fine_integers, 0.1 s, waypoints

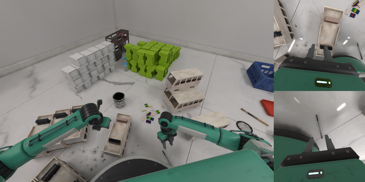R 327 -261 160, -39 -10 -92, 23 -97 1, 40. L 469 115 290, 19 -9 -98, -39 -92 0, 32. Head -11 45. Camera 132 -16 896, 69 -14 -71, -20 -98 0
32672,-26112,16043,30009,3408,-6293,3990,46949,11481,29015,30172,-6152,3157,3182,-1993,7818

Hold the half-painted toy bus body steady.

32695,-26094,14966,30035,3366,-6213,3989,46925,11511,27931,30227,-6090,3135,3182,-1988,7828
